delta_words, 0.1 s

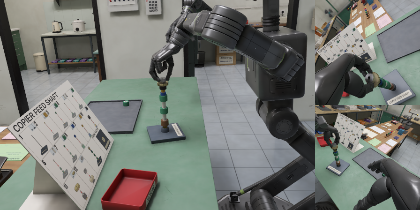R 106 202 1388, 13 91 -40, -95 0 -32, 96, tips 15 -12 123, 21 106 124, 4 106 125, -13 107 122, -28 104 102. L 4 293 1073, 0 100 1, 99 0 15, 20, tips 14 -29 124, 24 -65 126, 6 -64 125, -10 -42 56, -22 -42 51. Base. Camera 540, -2 35 94, 100 6 0

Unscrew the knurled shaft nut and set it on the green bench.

R away 1 tipaway 0 L left 1 away 2 ccw 28 close 15t503487496i499507498m501505498r500500500l500500500 B500500500
